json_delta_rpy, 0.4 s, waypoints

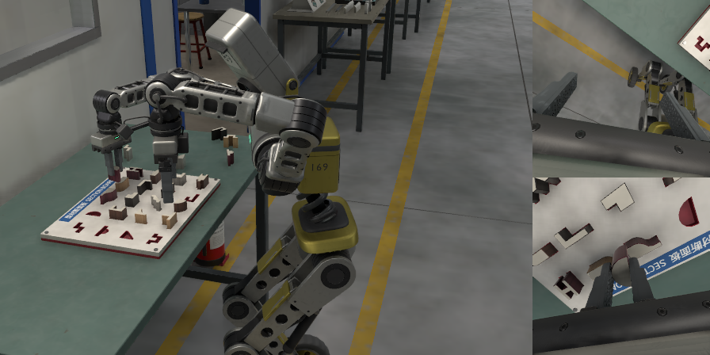R 506 -125 107, 0 0 -100, 64 77 -1, 22. L 303 385 294, 0 0 -100, 0 -100 0, 110. Base. Camera 185 1669 907, -6 -90 -42, -100 7 -1

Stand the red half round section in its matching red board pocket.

{"right": {"position": {"x": 43.1, "y": 87.4, "z": -7.4}, "rotation": {"roll": 0.2, "pitch": 0.0, "yaw": 17.1}, "grip": 0.00}, "left": {"position": {"x": 0.0, "y": 0.1, "z": -0.1}, "rotation": {"roll": -0.1, "pitch": 0.0, "yaw": 0.0}}}
